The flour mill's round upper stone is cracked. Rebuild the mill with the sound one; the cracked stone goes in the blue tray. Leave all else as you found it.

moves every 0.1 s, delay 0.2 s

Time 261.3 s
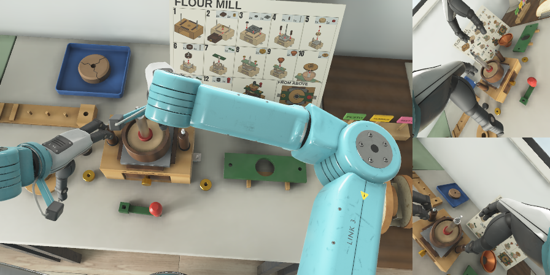C566 R485659338494600501485498599084t515497625i523597626m506596625e561627295 L448673309500600501450500413096t516526615i521380616m504380617e363638294

R555501492499503502500 L550515494499498498500
R555504493500503502500 L549520504499495497500
R554508493500503502500 L546524511499492496500
R551514493499503503500 L543527517499490496500e539517502
R548522493499504503500 L541529519499490496500e536515499
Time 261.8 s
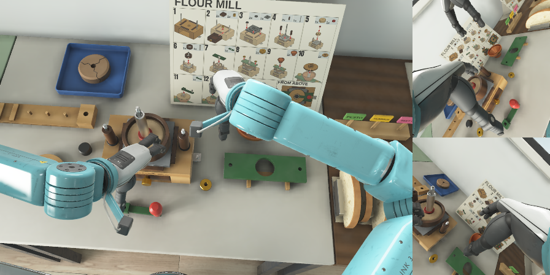C566 R513660335490600501490498600088t515495625i523598626m506598625e584629276 L474682308504600498455501411096t516526615i521380616m504380617e390648303

R544532494499504502500 L541529521499490495500e535516496
R539539495500503502500 L541529521499489495500e536516494
R535543496500503502500 L541529521499489495500e538515492
R532544495500503502500 L541529521500489495500e539513490
R531546495499503502500 L541529521500489495500e540511487
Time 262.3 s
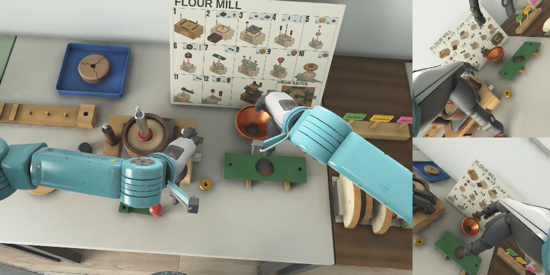C566 R535677332486599500496499600088t515495625i523598626m506598625e596632256 L496697319511599497473500404096t516526615i521380616m504380617e410656302

R531546496500503503500 L540529521499489495500e541509485
R532546496500504503500 L537527520499490495500e539506485
R531545495500503502500 L532523517500491496500
R529541495500503502500 L523517513500494497500
R526536496500503502500 L514512509500496498500
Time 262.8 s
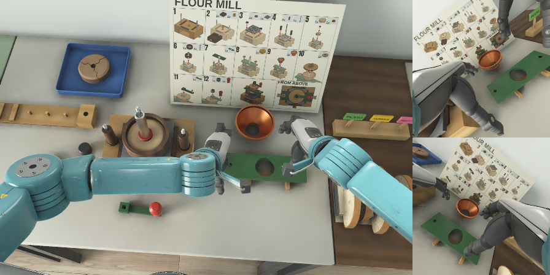C566 R552701330481598500502500600088t515495625i523598626m506598625e599635246 L516710329519598498491500400096t516526615i521380616m504380617e431659295

R519527497 L506506506
R512518499500501500500
R506509500500501500500
hold
hold
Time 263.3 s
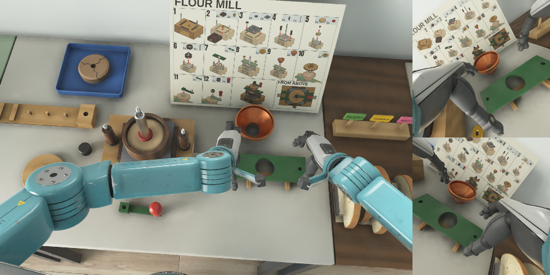C566 R561714329479598501505500600088t515495625i523598626m506598625e599637244 L520713331520598499494500400096t516526615i521380616m504380617e437659292

R500500500
hold
Lt500499500i500501500
Lt500497502i501504503m500502501
Lt501493505i502509506m501507504
Lt500489507i503511507m502511507
Lt500489506i502511506m502512507
Lt500492504m501508505
